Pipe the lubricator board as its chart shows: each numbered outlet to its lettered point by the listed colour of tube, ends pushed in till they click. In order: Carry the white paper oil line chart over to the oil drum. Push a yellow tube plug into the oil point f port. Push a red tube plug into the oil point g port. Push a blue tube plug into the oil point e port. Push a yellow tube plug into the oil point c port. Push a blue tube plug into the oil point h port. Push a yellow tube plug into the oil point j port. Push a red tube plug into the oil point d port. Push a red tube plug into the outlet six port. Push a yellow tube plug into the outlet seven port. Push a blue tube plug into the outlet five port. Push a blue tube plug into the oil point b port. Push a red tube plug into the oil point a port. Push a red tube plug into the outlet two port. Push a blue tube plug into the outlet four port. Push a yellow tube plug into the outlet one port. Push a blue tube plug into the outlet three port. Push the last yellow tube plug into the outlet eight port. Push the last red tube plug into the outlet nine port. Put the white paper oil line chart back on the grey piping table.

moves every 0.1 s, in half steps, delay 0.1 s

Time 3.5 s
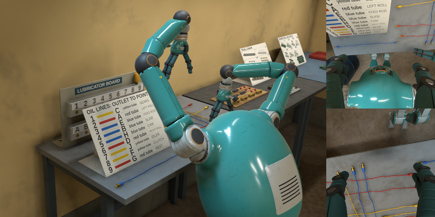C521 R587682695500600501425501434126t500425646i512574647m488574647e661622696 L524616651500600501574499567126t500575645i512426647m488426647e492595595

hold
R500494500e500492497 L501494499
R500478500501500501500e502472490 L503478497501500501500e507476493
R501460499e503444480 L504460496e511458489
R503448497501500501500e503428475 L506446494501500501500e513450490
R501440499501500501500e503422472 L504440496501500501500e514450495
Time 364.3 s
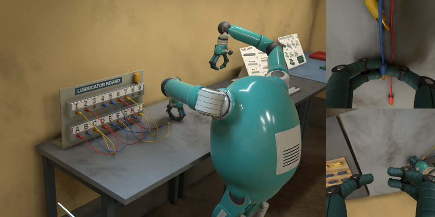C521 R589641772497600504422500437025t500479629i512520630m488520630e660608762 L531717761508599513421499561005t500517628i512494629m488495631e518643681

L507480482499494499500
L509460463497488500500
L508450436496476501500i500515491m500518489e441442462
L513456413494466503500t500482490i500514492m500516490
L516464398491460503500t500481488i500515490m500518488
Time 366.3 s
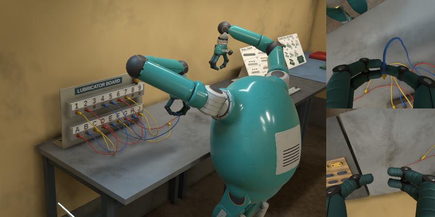C521 R589641773497600504422500437025t500479629i512520630m488520630e660608762 L527673671500600501407500462005t500517630i512494631m488496632e482602612

L442430428499484499500
L437434433500484500500
L427442437499482501500
L416448448497482500500
L403466466497484500500
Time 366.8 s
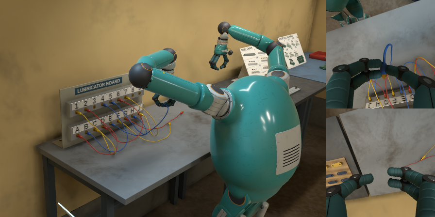C521 R589641773497600504422500437025t500479629i512520630m488520630e660608762 L510655652500600501414500448005t500517630i512494631m488496632e488602580

L393486484499484501500
L390502504501486501500
L387512518503486503500
L389520529504486507500
L392526535506488509500
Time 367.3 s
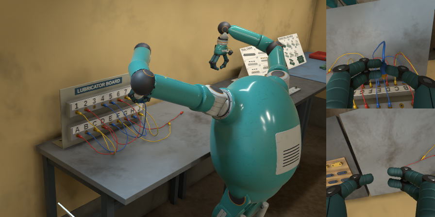C521 R589641773497600504422500437025t500479629i512520630m488520630e660608762 L482652648500600502423501436005t500517630i512494631m488496632e490605574

L395530541508488509500
L399534545508488509500e482502545
L403540547507490510500e481502549
L404546548507490510500e481506552
L416560545507492510500
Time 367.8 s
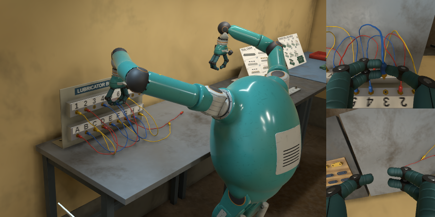C521 R589641773497600504422500437025t500479629i512520630m488520630e660608762 L454660659493599507431500428005t500517630i512494631m488496632e485607585

L431566539506494509500
L461544523
L487516510
L500502503501500501500t500480487i500516489m500519487
Lt500483490i500513492m500516490
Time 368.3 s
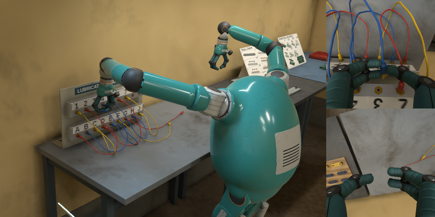C521 R589641773497600504422500437025t500479629i512520630m488520630e660608762 L439672666488599510434500425005t500517630i512494631m488496632e481610595

hold
L496500504500504500500
L487500518500516500500
L480500531500524500500
L475500532500518500500
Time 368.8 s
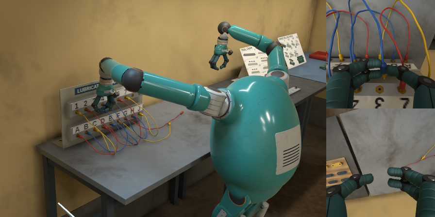C521 R589641772497600504422500437025t500479629i512520630m488520630e660608762 L438672668489599511430500428005t500517630i512494631m488496633e480610597

L477500525500508500500
L483500514
L489500508
L490498510
L489500511
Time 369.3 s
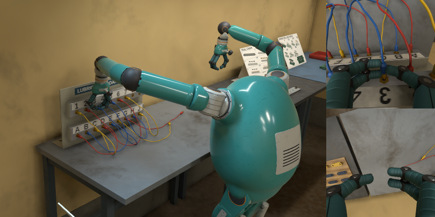C521 R589641773497600504422500437025t500479629i512520630m488520630e660609762 L433672674490599512425500434005t500517630i512494631m488496633e479612604

L491500508
Lt500481488i500515490m500517488
Lt500479487i500516489m500519487
Lt500478485i500518488m500520486
L496500504
L491498508
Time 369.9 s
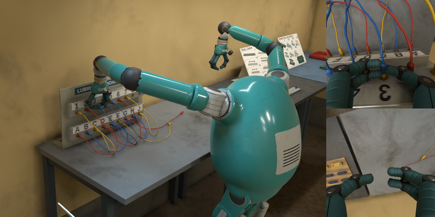C521 R589641772497600504422500437025t500479629i512520630m488520630e660609762 L432672675490599511425500434005t500517630i512494631m488496633e479612606

L487498513
L483498517
L481496518
L480496517
hold
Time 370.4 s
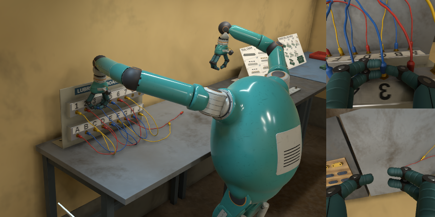C521 R589641772497600504422500437025t500479629i512520630m488520630e660609762 L431672675490599510425500434005t500516630i512493632m488495633e478613609

hold
L483498517
L481498518
L478500518
L481500518
L480496519
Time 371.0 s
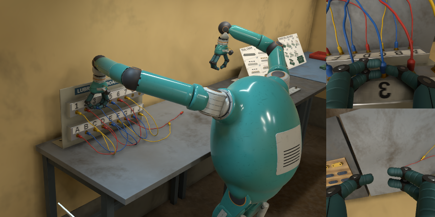C521 R589641772497600504422500437025t500479629i512520630m488520630e660608762 L430672676490599511425500434005t500516630i512493632m488495633e478613610

L480494519
hold
L478496518
hold
hold
hold
